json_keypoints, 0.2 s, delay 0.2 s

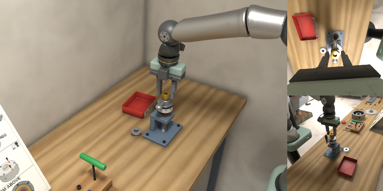R 538 24 181, 0 0 -100, -99 -10 0, 39. Camera 146 790 747, 44 -70 -56, -84 -55 2
{"arm": {"points": [538.0, 24.7, 301.4, 567.1, 27.2, 181.4, 508.6, 21.1, 181.5]}}

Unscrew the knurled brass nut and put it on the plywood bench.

{"arm": {"points": [537.8, 25.2, 301.1, 558.4, 3.6, 181.2, 517.7, 46.1, 181.0]}}
